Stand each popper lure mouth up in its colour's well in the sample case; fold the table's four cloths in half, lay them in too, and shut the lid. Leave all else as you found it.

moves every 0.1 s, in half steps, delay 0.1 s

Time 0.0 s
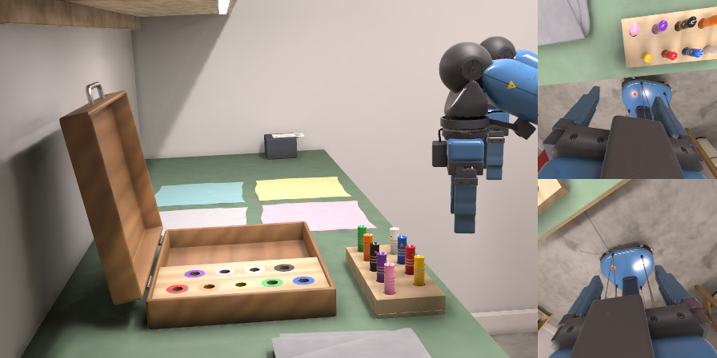C513 R606577571500600500521500598094e679543591 L568576490500600500521500598094e644541488

hold
B501500501
B504499502
B508497504
B513495506
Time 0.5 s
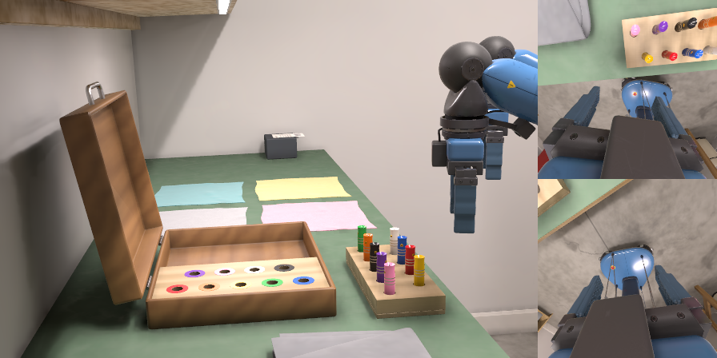C513 R604576571499600500521500598094e677543592 L567576490500600500521500598094e643541489

B517494508
B520493510
B523493513
B527492514
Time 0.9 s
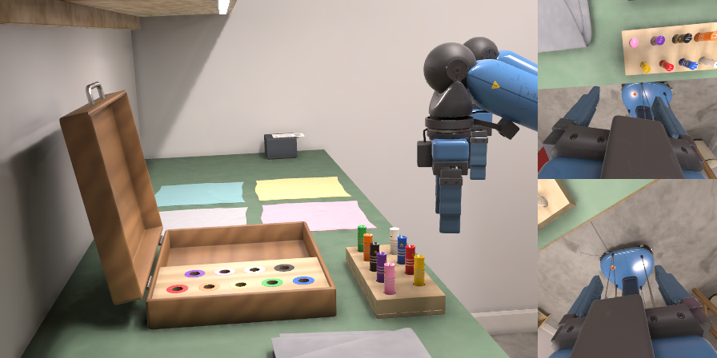C513 R595577574500600500518500598094e668543596 L560576491500600500517500598094e637541492

B530490515
B532489517
L498500502 B534489518
B537489518
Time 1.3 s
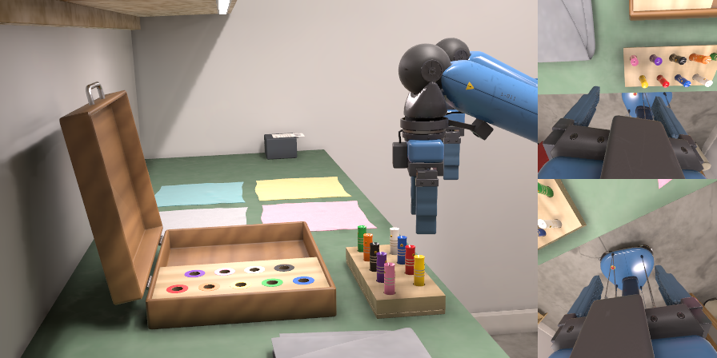C513 R581577576500600500513500599094e652543601 L550576491500600500512500599094e626541496

B538488519
B538487520
B539487521
B539488520
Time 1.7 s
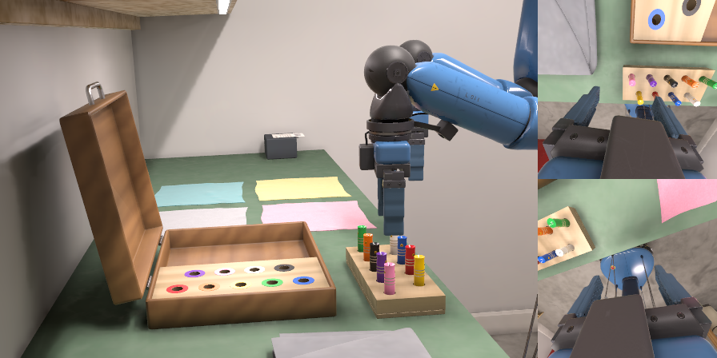C513 R563577577500600500507500600094e632543607 L537576491500600500506500600094e613541501

B538488519
B537488519
B537488519
B535489518
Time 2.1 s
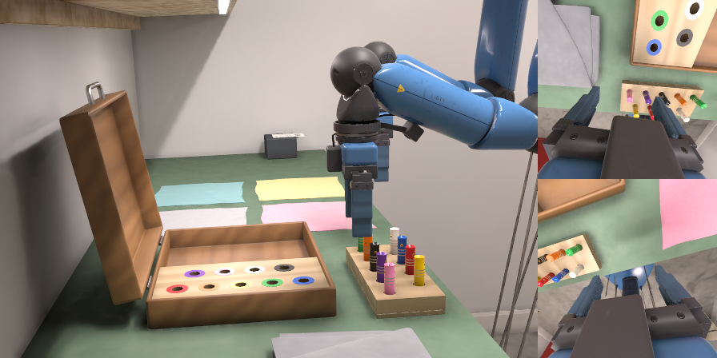C513 R545577578500600500501500600094e613543612 L525576490500600500501500600094e600541505

B532490517
B529491515
B526491513
B523492512
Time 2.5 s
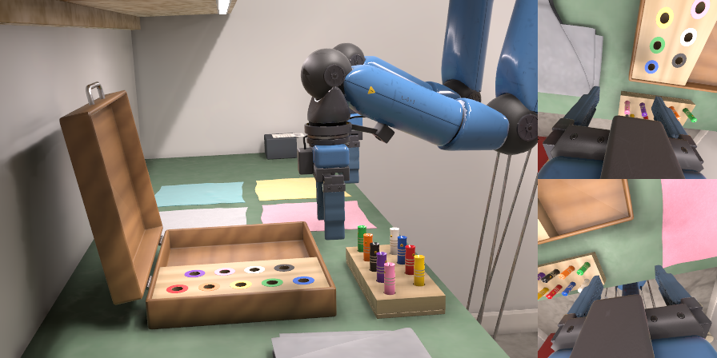C513 R531577577500600500496500600094e598543615 L515576489500600500496500600094e590541507

B520494510
B516495508
B512496506
B508497505
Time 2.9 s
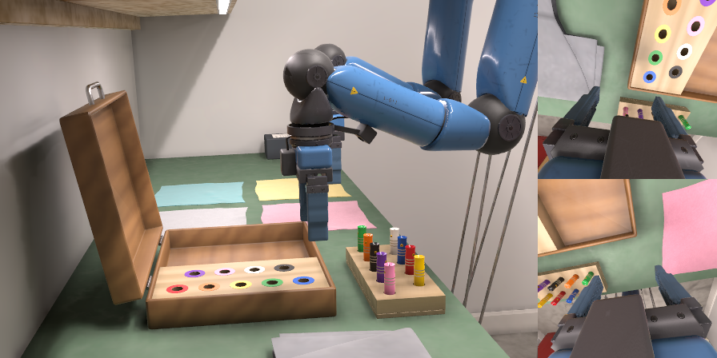C513 R523577577500600500493500600094e589543616 L510577488500600500493500600094e584541508

hold
hold
hold
hold
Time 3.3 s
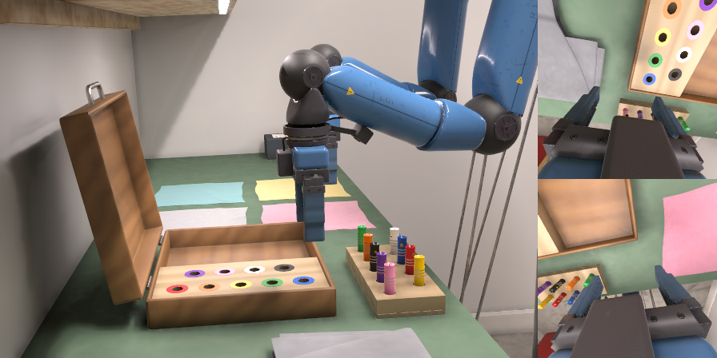C513 R523577577500600500493500600094e588543616 L510576488500600500493500600094e583541508

hold
hold
R497500512 L506502504500500502500
R497500526 L517502511500500504490
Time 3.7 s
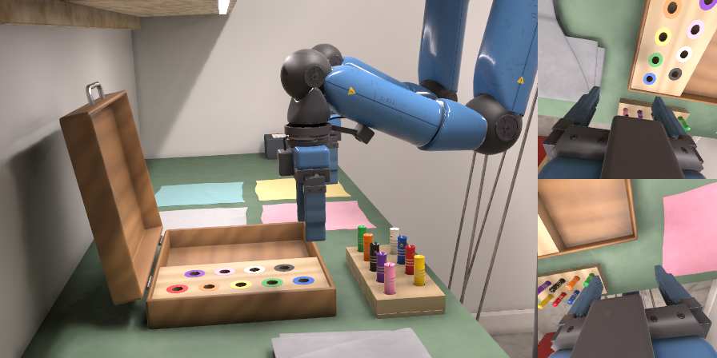C513 R523577578500600500493500600094e588543616 L510577488500600500493500600094e584542508

R496500550 L533502522500500506500
R493500570 L545504530500500508481
R490500580 L554506537500500510500
R490500584 L558508539499500512479
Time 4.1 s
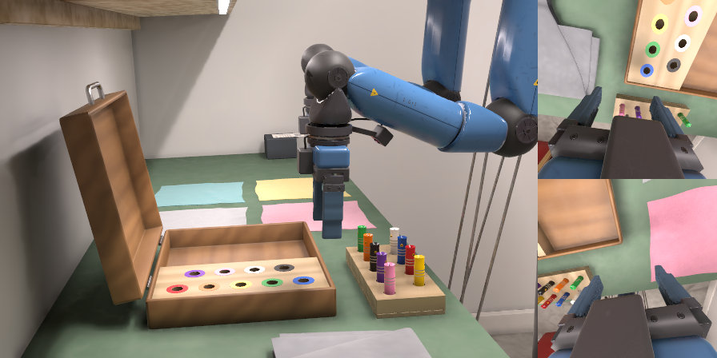C513 R521577591500600499493501600094e592544619 L519578494494600500493500600075e597544512

R488500586 L560508539497500512500
R488500586 L558508537497500512491
R490500586 L558508537499500512500
R490500586 L560508539501500512491
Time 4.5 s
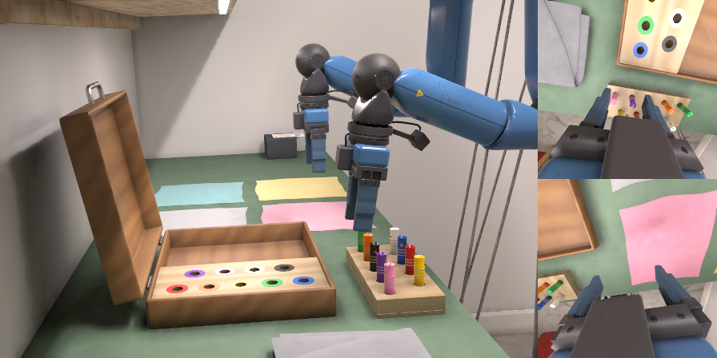C513 R519577610500600499493501600094e594544621 L532579502484599498493500600057e618543516

R488500586 L560508539499500512500
R488498586 L558510537500500510493
R488498586 L552514535500500508500
R488500584 L546520532500500508500
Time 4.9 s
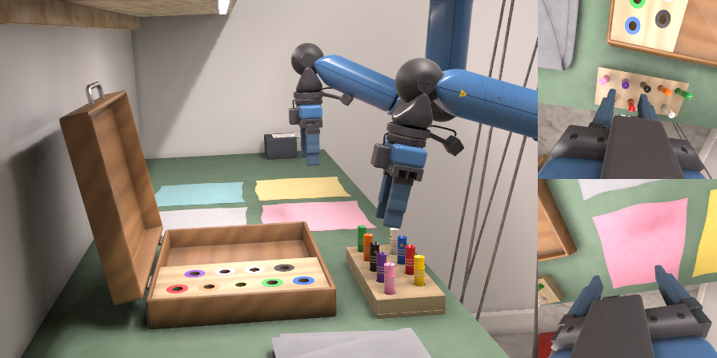C513 R517577629500600499493501600094e592544622 L545582510476597498493500600041e638537515

R486500581 L539524524
R488498576 L529526517
R491498556 L517522513
R494500536 L510514506
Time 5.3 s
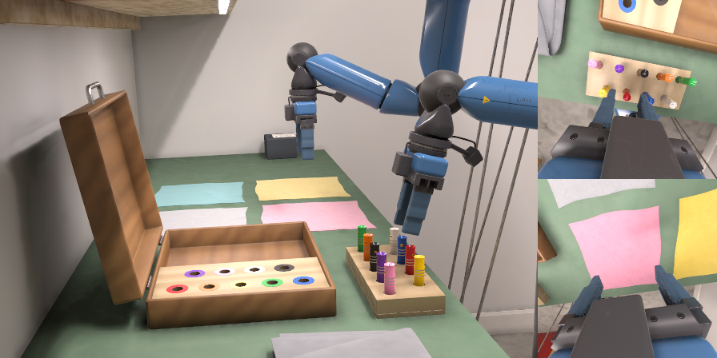C513 R515577644500600499493501600094e588543624 L552587515474597498493500600041e647533511

R497500516 L506506502
R500498504
R500498500502498500500
hold
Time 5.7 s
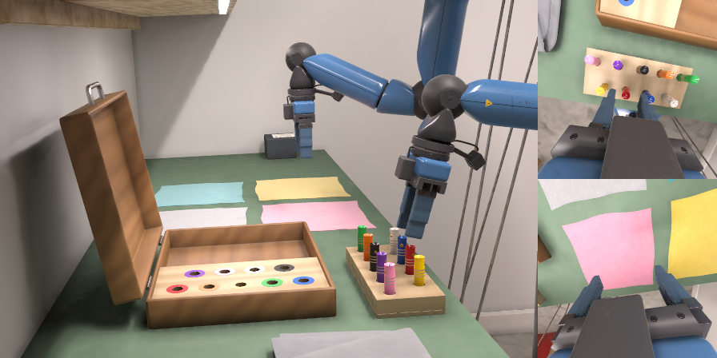C513 R515577647500600500492500600094e587543624 L553588515475597498493500600041e647533511

hold
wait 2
L500504500
L500510500500500500497
L498518500
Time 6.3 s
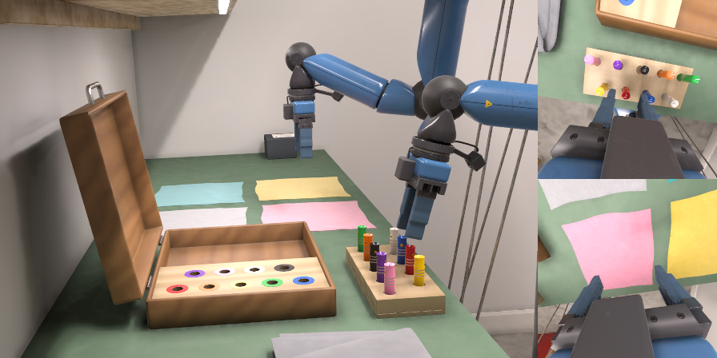C513 R515577647500600500492500600094e587543624 L553589515475597498493500600041e647533511

L498526500500500502496
L500530500
L500532500500500500500
L500530500
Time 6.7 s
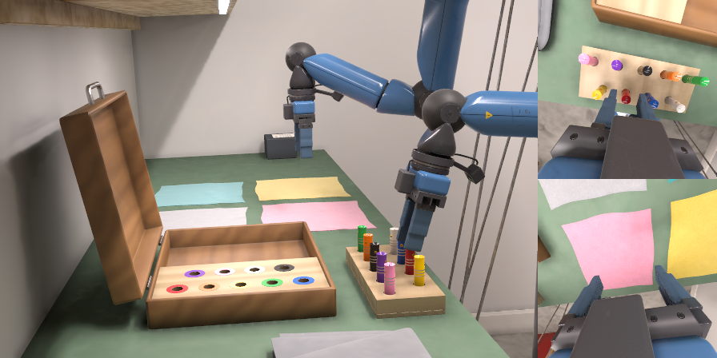C513 R515577647500600500492500600094e587543624 L552595515474597498493500600037e647533511

L500526500
L500516500
L500508500
L500504500
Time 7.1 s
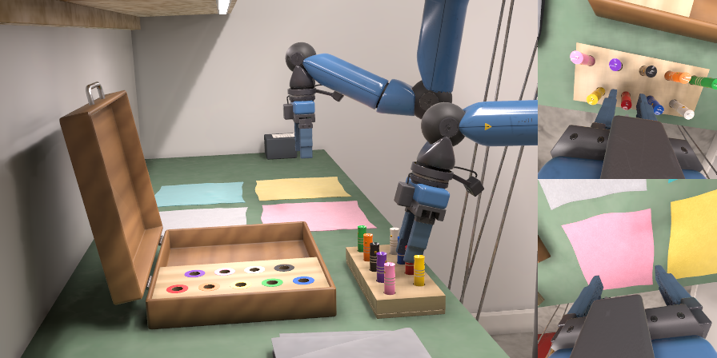C513 R515577647500600500492500600094e587543624 L552599515474597498493500600037e647533511

hold
hold
L502500500500500500496
hold
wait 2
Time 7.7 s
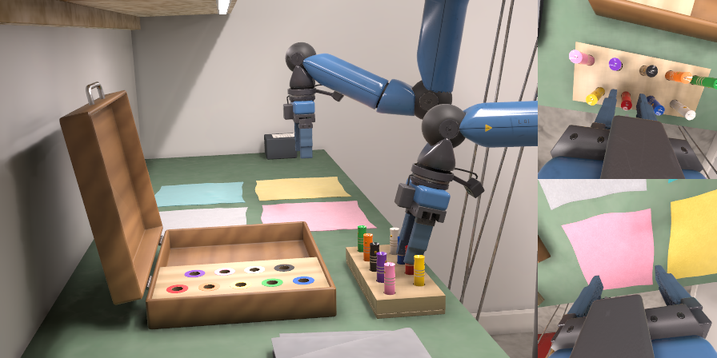C513 R515577647500600500492500600094e587543624 L552600515474597498493500600035e647533511

L500500500500500500496
hold
L500500500500500500496
hold
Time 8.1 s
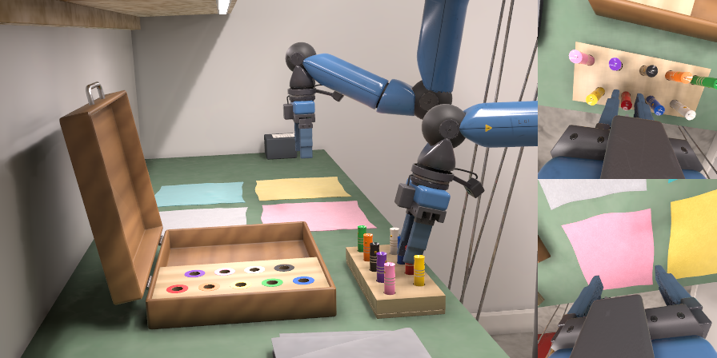C513 R515577647500600500492500600094e587543624 L552600515474597498493500600025e647533511

L500498500500500500496
hold
L500500500500500500496
hold
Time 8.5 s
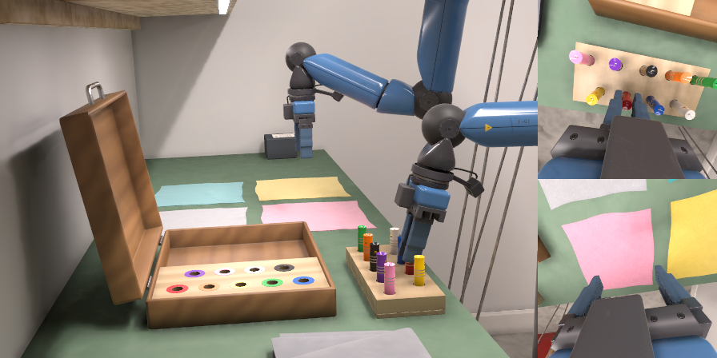C513 R515577647500600500492500600094e587543624 L552600515474597498493500600017e647533511

L500500500500500500496
hold
hold
hold
L500492500500500500496
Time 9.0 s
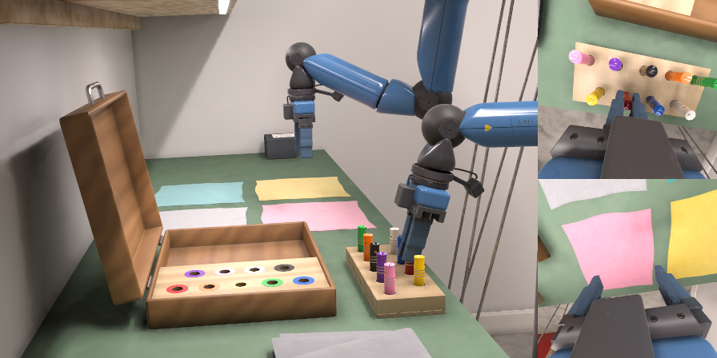C513 R515577647500600500492500600094e587543624 L552600515474597498493500600016e647533511

L500484500
L500472500
L500462500
L498452500
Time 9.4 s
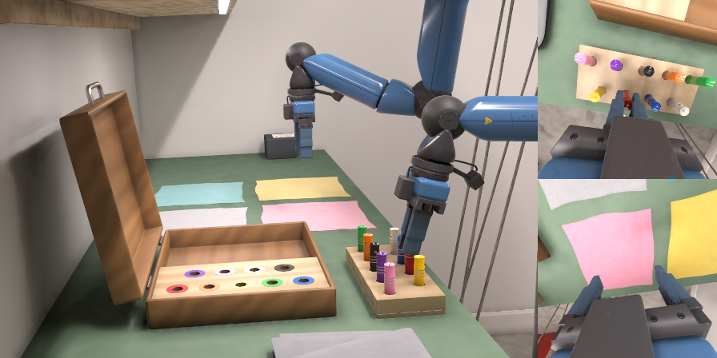C513 R515577647500600500492500600094e587543624 L552594515474597498493500600016e647533511

L496446500
L490442500
L482444497
L464452494
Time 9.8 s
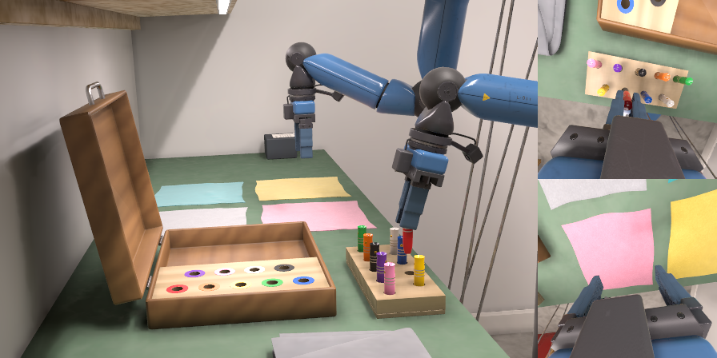C513 R515577647500600500492500600094e587543624 L551583515474597498493500600016e646534511

L446466491
L428482489
L417492484
L411498484
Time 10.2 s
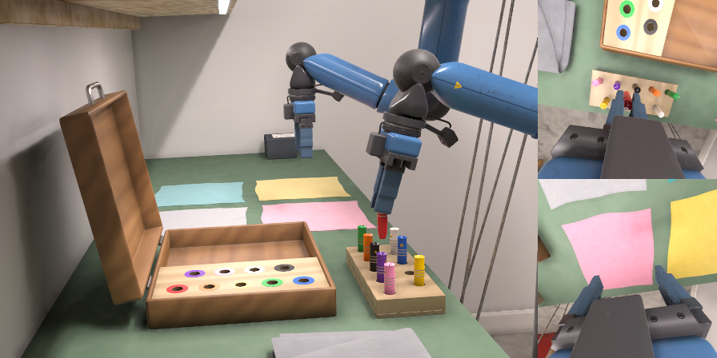C513 R515577647500600500492500600094e587543624 L535577512474597498493500600016e628541514

L409500484
L409498484
L409498482
L409498482
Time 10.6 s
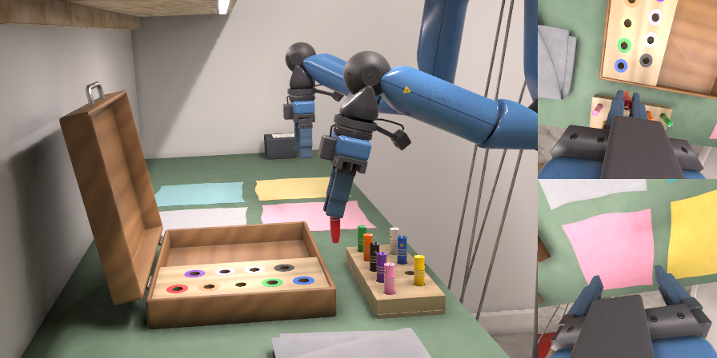C513 R515577647500600500492500600094e587543624 L515577509475597498493500600016e606544514

L411498484
L411498484
L409498484
L409498484
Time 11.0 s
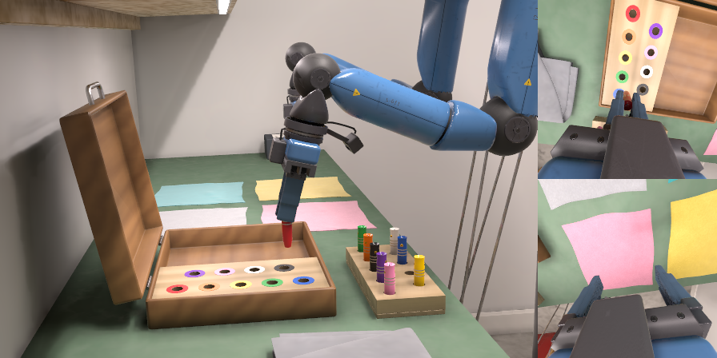C513 R515577647500600500492500600094e587543624 L495577505475597498493500600016e586542512

L411498484
L409498484
L411500484
L413502484
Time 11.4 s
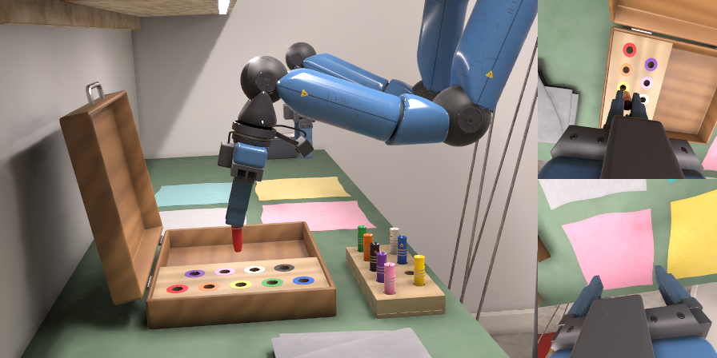C513 R515577647500600500492500600094e587543624 L474577502475597498493500600016e567536510

L419504486
L432512489
L446522491
L462530494
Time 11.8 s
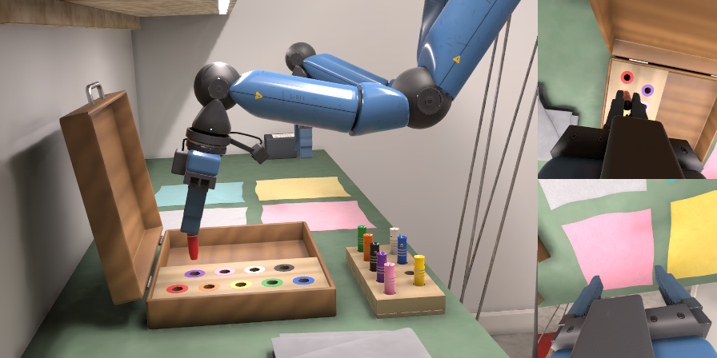C513 R515577647500600500492500600094e587543624 L459580500475597498493500600016e553528509

L474532497
L486526499
L492516500
hold
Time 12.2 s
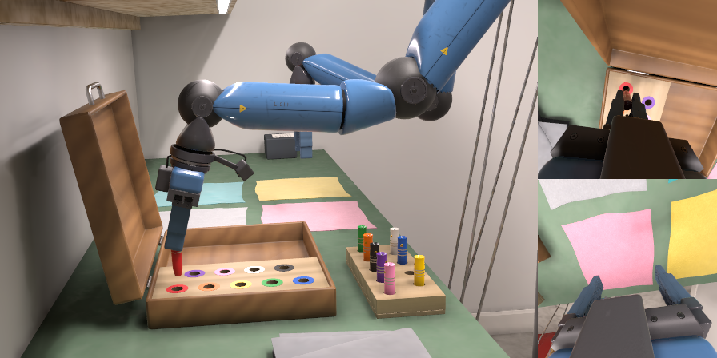C513 R515577647500600500492500600094e587543624 L455586499474597498493500600016e549525508

hold
hold
hold
L500502500
L498508500
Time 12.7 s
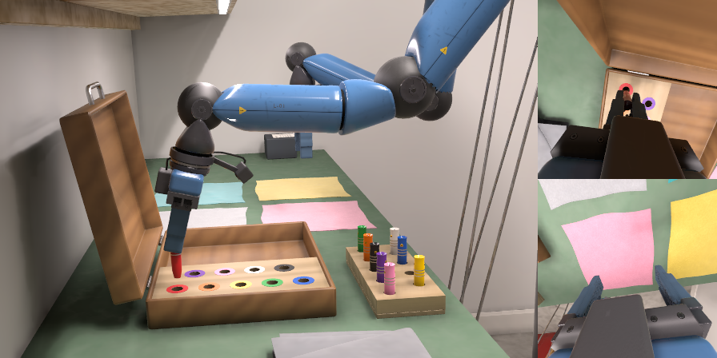C513 R515577647500600500492500600094e587543624 L454586499474597498493500600016e549525508

L498514500
L500518500
L500522500
L500524500
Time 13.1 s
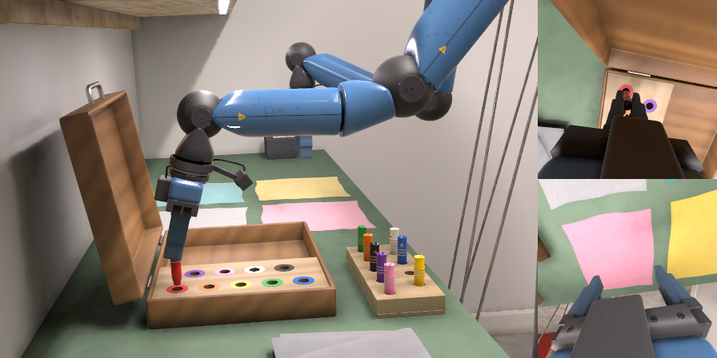C513 R515577647500600500492500600094e587543624 L454590499474597498493500600016e548525508

L500526500
L502526502
L502524502
L500522500
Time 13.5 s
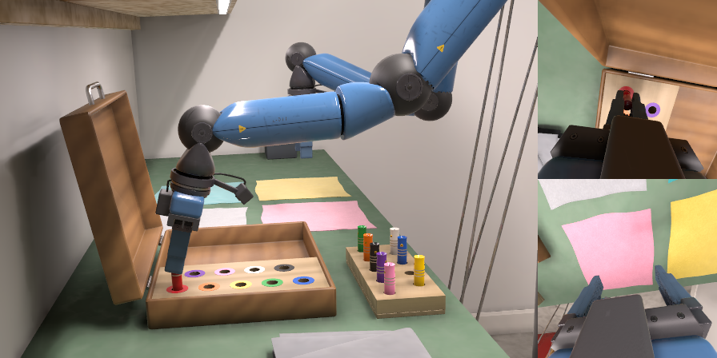C513 R515577647500600500492500600094e587543624 L454596499474597498493500600016e548524508

L500516500
L500510500
hold
hold
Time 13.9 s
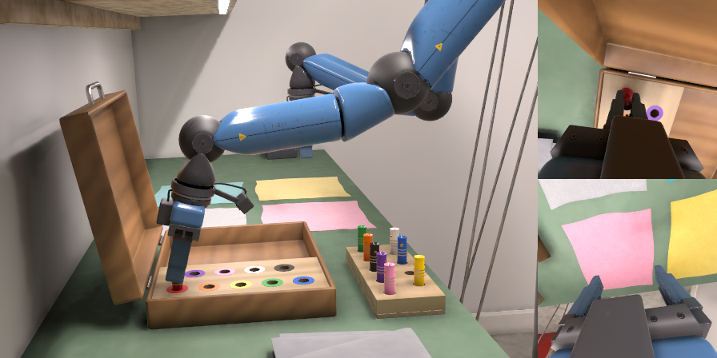C513 R515577647500600500492500600094e587543624 L454598499474597498493500600016e547523508

hold
hold
L500500500500500500520
hold
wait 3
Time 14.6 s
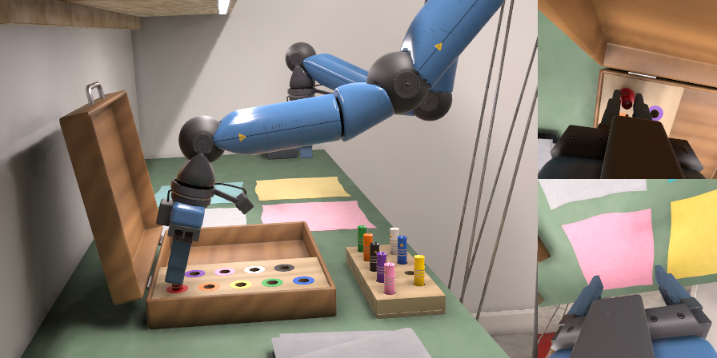C513 R515577647500600500492500600094e587543624 L454598499474597498493500600036e547523508

hold
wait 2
L500492500
L500484500
L502470500
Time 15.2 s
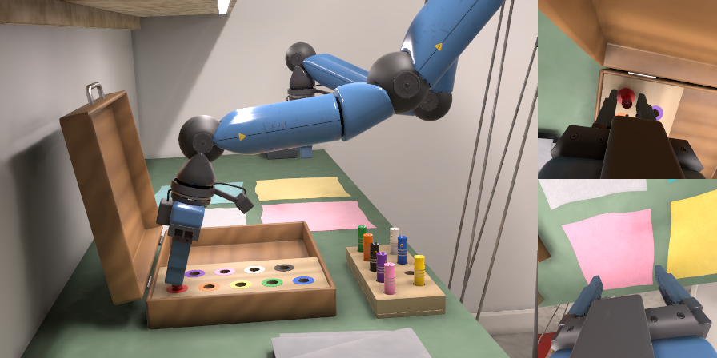C513 R515577647500600500492500600094e587543624 L454597499474597498493500600036e547524508

L504460500
L510454500
L522454501
L542460504
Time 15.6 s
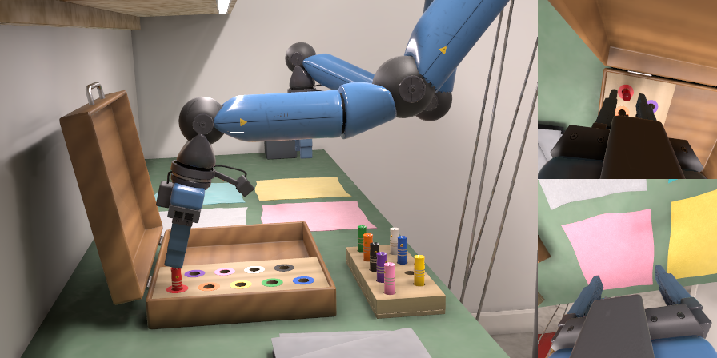C513 R515577647500600500492500600094e587543624 L455588500474597498493500600036e551527509

L564470505
L580484508
L590494510
L594500511
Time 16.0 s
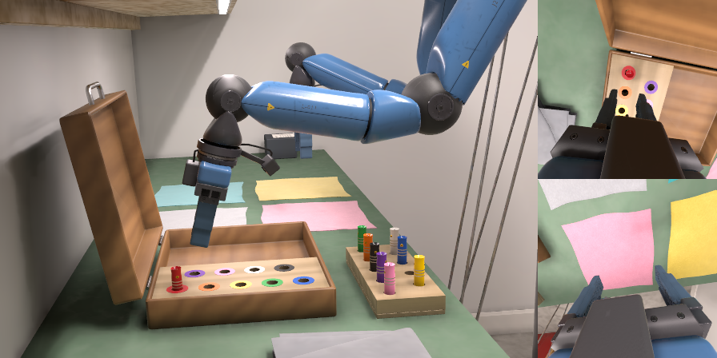C513 R515577647500600500492500600094e587543624 L470583501474596498493500600036e567536510

L596502511
L598502511
L598502511
L596502511
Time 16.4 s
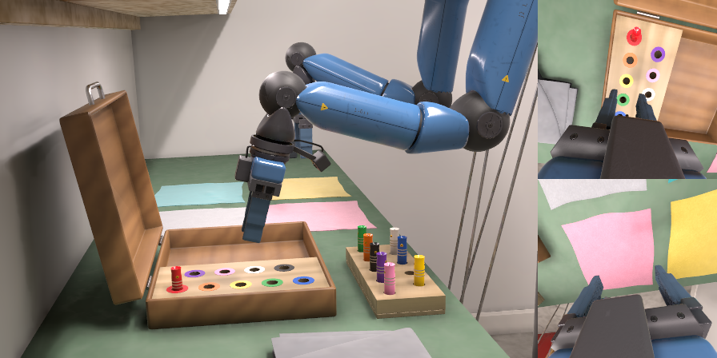C513 R515577647500600500492500600094e587543624 L491583503474596498493500600036e587542512

L596502511
L596502511
L596502511
L596502511
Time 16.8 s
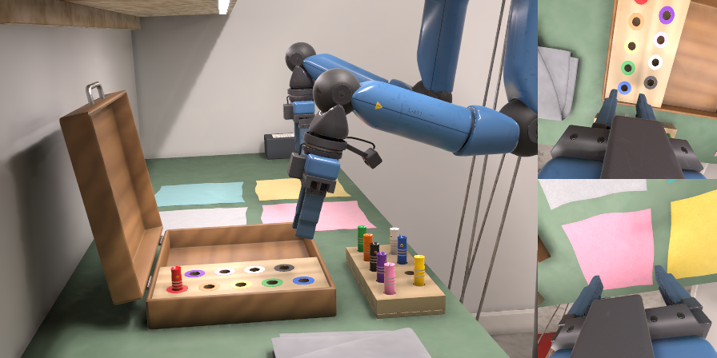C513 R515577647500600500492500600094e587543624 L512583505474596498493500600036e608544514

L594504511
L584512510
L572520507
L554530505
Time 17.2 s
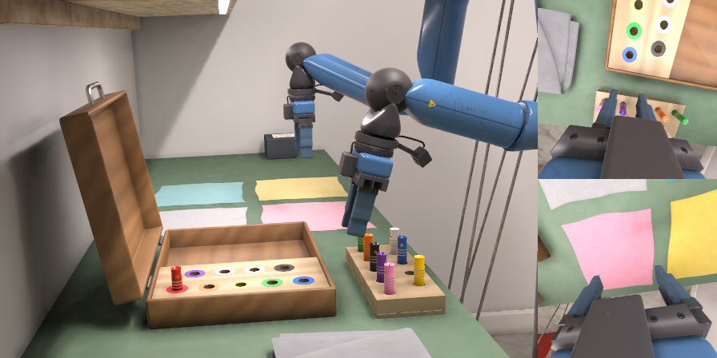C513 R515577647500600500492500600094e587543624 L532584507474597498493500600036e627541516

L538538504
L520540503
L508540500
L502538500
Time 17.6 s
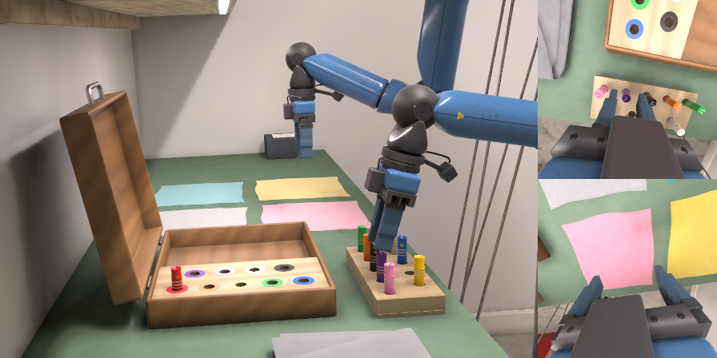C513 R515577647500600500492500600094e587543624 L539593507474597498493500600036e633539517

L502532500
L502522500
L500514500
hold
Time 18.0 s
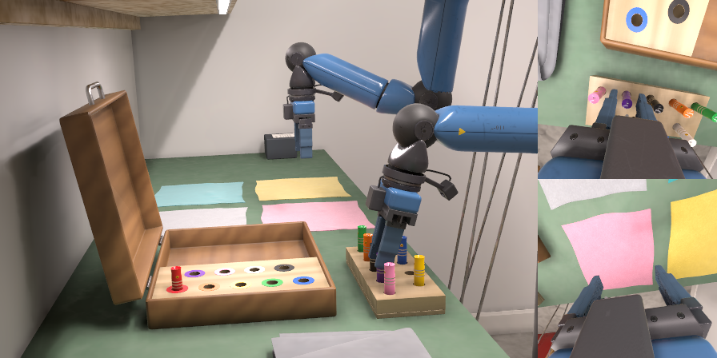C513 R515577647500600500492500600094e587543624 L539599507474597498493500600036e634539517

hold
L500500500500500500496
hold
hold
L500500500500500500496
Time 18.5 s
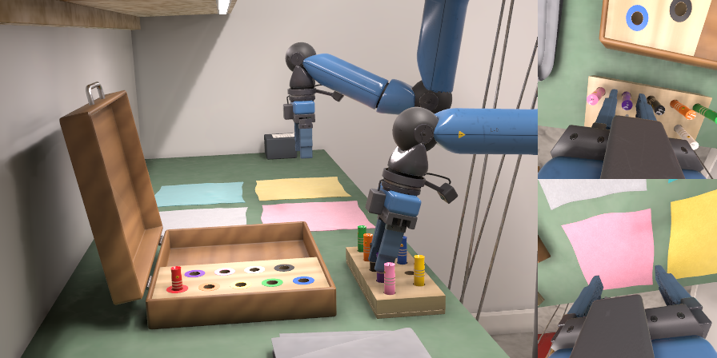C513 R515577647500600500492500600094e587543624 L539600507474597498493500600032e633539517

hold
L500498500500500500496
hold
L500500500500500500496
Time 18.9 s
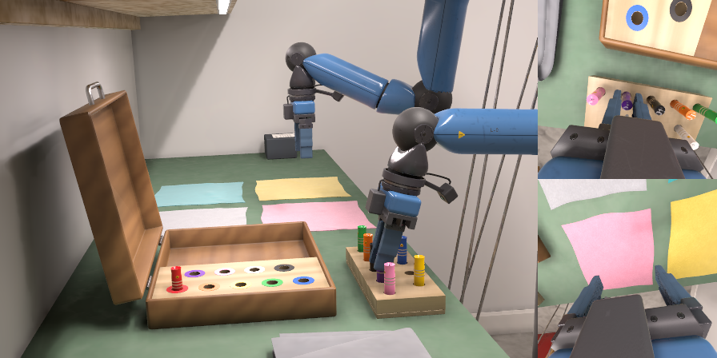C513 R515577647500600500492500600094e587543624 L539599507474597498493500600024e633539517

hold
L500500500500500500496
hold
L500500500500500500496
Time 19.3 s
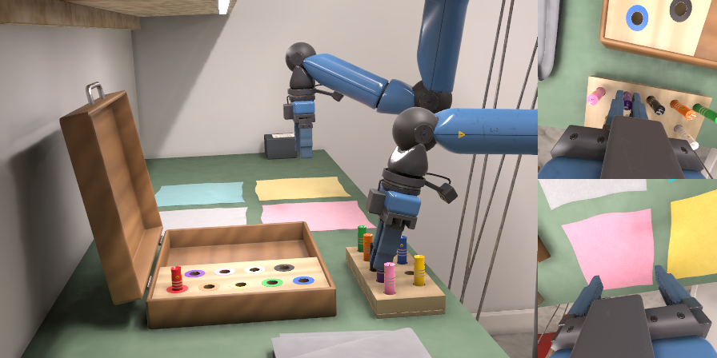C513 R515577647500600500492500600094e587543624 L539600507474597498493500600016e633539517

hold
hold
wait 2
L500492500
L500484500
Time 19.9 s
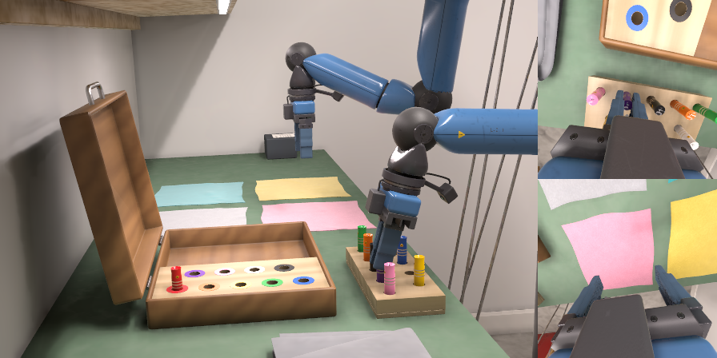C513 R515577647500600500492500600094e587543624 L539599507474597498493500600016e633539517

L502472500
L502460500
L498448500
L494444500
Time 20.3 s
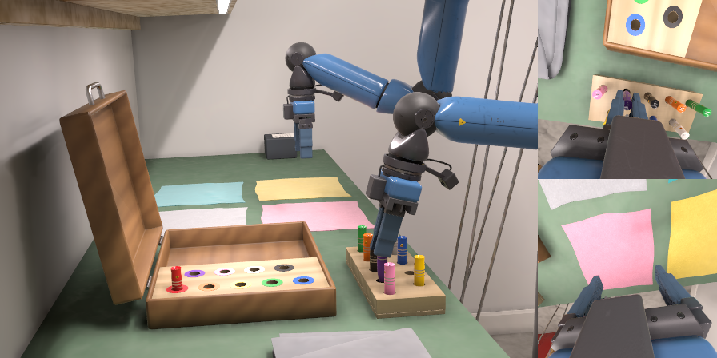C513 R515577647500600500492500600094e587543624 L539591507474597498493500600016e633539517

L486440499
L478442499
L460454502
L442468505
